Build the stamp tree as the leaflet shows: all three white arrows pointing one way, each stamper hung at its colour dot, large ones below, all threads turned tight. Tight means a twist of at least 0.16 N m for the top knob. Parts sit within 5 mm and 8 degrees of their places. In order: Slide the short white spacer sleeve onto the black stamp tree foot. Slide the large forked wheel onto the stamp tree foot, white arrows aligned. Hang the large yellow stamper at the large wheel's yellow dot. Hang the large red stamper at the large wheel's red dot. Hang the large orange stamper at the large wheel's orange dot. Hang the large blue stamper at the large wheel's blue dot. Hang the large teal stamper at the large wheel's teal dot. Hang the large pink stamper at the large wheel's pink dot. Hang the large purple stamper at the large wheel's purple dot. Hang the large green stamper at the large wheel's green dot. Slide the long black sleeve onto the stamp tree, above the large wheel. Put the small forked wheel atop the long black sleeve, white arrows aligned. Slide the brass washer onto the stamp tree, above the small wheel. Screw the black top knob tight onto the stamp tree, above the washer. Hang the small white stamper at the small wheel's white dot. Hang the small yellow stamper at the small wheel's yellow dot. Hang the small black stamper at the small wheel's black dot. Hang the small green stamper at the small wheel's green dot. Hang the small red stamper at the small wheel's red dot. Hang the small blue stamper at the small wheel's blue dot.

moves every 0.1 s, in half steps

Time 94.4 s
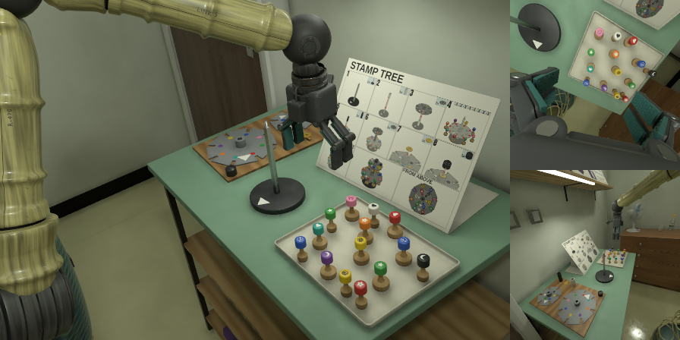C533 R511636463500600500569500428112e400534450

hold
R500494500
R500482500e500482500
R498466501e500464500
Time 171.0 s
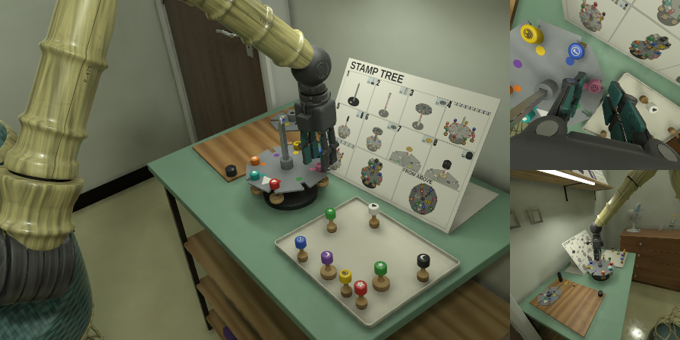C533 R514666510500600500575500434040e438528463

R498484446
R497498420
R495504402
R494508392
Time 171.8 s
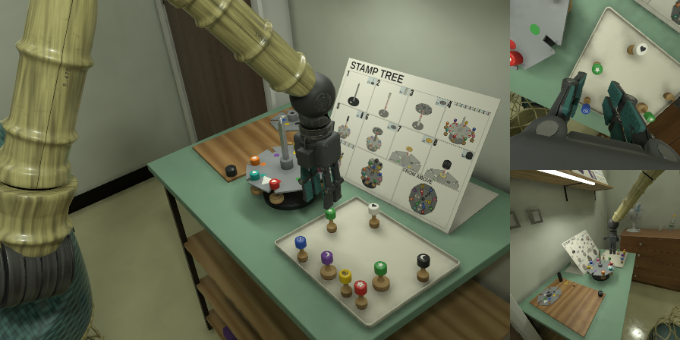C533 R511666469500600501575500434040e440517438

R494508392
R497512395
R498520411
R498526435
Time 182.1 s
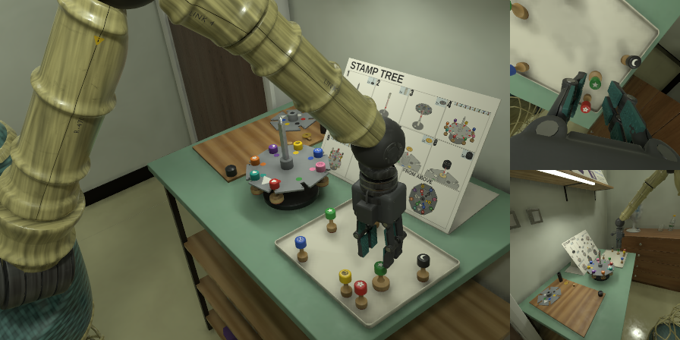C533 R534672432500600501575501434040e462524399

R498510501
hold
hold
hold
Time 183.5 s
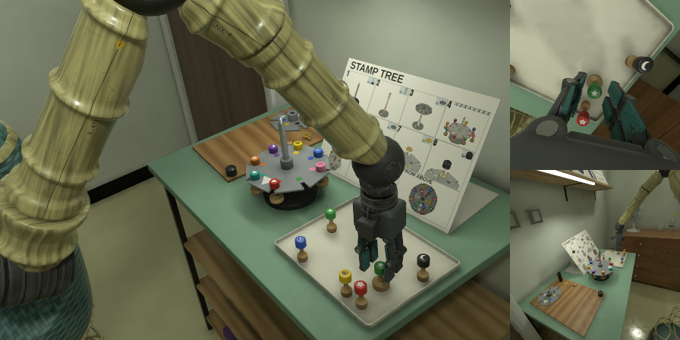C533 R534681432500600500575500434040e467528403

R498500501
R498500501500500500460
hold
hold
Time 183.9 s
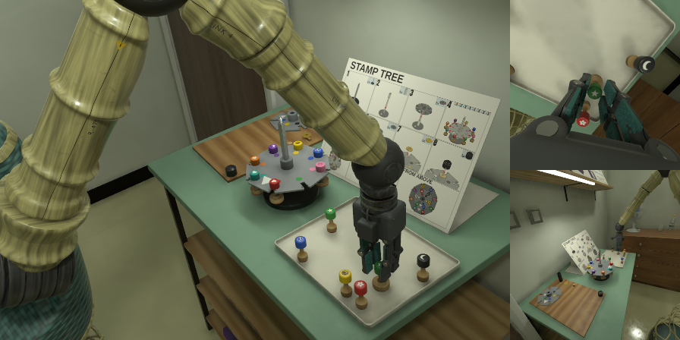C533 R534682432500600500575500434020e467528403

hold
hold
hold
R500482500
R499466503
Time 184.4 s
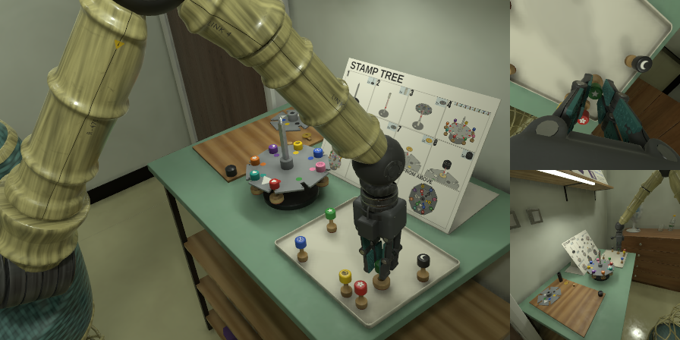C533 R535679431500600500575500434020e467528403

R492448513
R483440529
R470450553
R459464576
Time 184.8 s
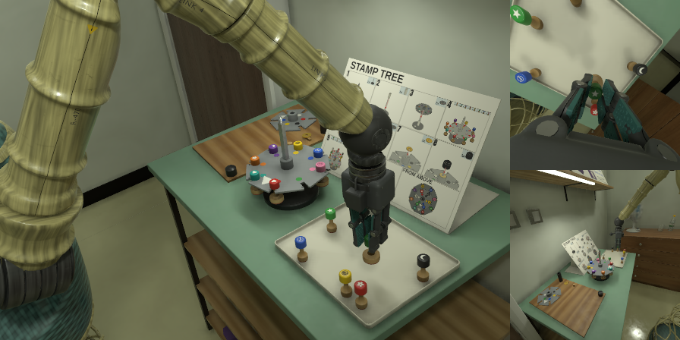C533 R530668440500600500575500434020e458522404

R453476589
R450478592
R451480594
R451484594
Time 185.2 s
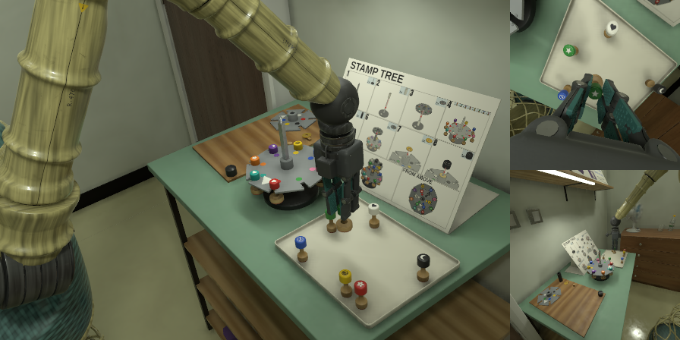C533 R520664460501600499575499434020e450518417

R451492594
R451500594
R454514593
R461528586
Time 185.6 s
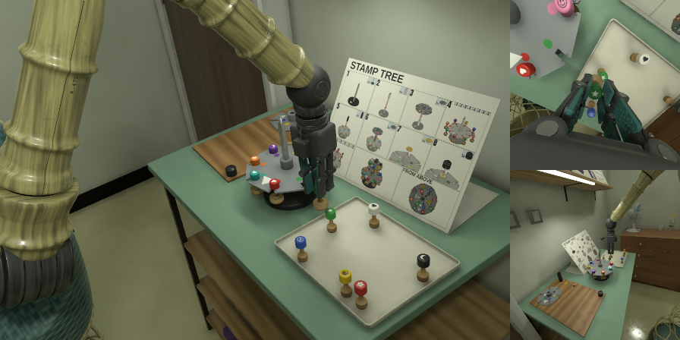C533 R510665481500600499575499434020e445518431

R471534568
R479530548
R487516530
R491504518
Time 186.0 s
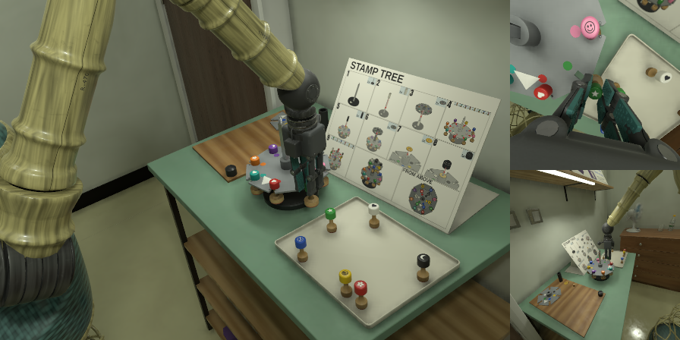C533 R506670490500600500575500434020e446521441

R495498510
R499498503
hold
hold
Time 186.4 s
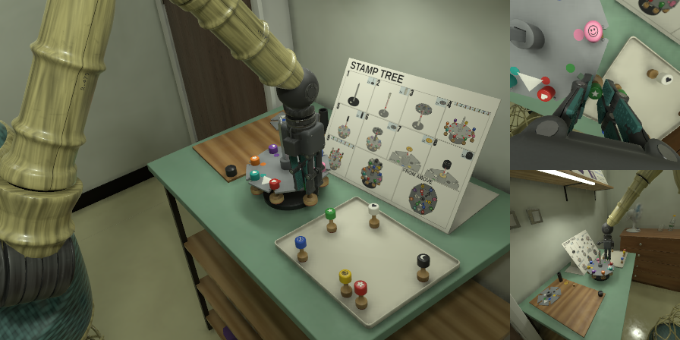C533 R505670491500600500575500434020e445521441

hold
R494500508
R490500519
R489498527
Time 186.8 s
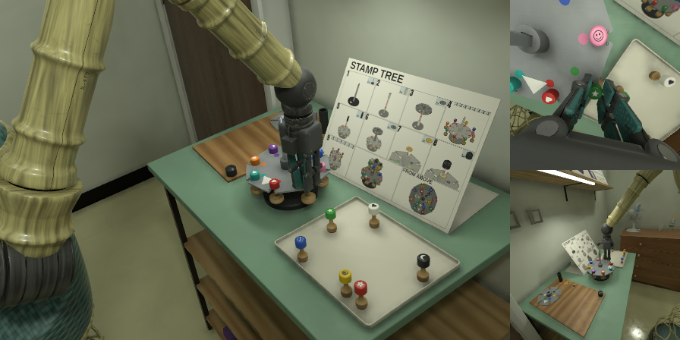C533 R504670494500600500575500434020e445521443

R487498530
R488500526
R491502518
R496506508
